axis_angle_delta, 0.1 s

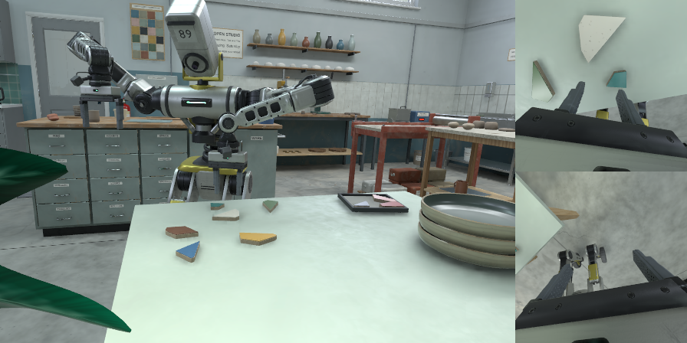R 325 -240 240, 0 0 -100, 0 -100 0, 110. L 344 186 57, 0 1 -100, 0 -100 -1, 58. Base. Camera 1323 450 341, -96 -17 -21, -18 98 3

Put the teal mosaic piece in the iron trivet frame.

right position: 0.0 0.0 0.0; rotation: 0.98 -0.18 -0.02 0.1
left position: 0.8 -3.2 -0.9; rotation: -0.06 0.00 -1.00 12.0
base: 0.0 0.0 0.0
